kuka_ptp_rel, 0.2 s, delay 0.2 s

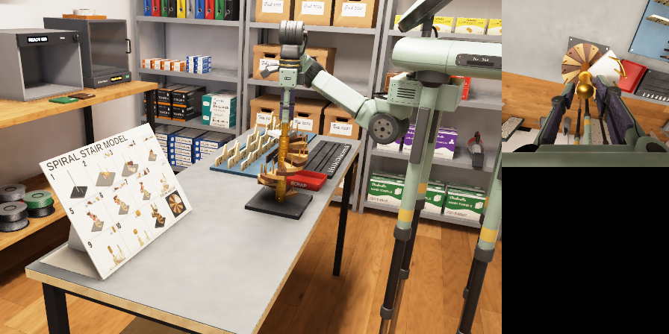R joints 9 112 -59 105 -59 111 87, 479 300 299, 0 0 -100, 36 -93 0, 36. Torso joints 608. Base. Camera -67 1512 604, 45 -83 -34, -87 -49 4

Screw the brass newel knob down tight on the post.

PTP_REL {A1 -0.22, A2 -0.41, A3 0.12, A4 0.12, A5 -0.33, A6 0.28, A7 -22.69}
SET_torso({t1 1.4})
